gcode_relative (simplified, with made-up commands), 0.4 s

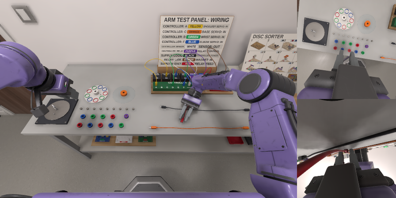R 453 -188 19, -71 43 -56, -51 -86 0, 21. L 422 290 244, 37 0 -93, 0 -100 0, 21. Head 0 52. Camera 126 0 596, 62 0 -78, 0 -100 0

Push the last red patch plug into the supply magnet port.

T1 G91 G1 X0.2 Y-0.8 Z-0.9 A0.0 B0.0 C0.0 S0.0
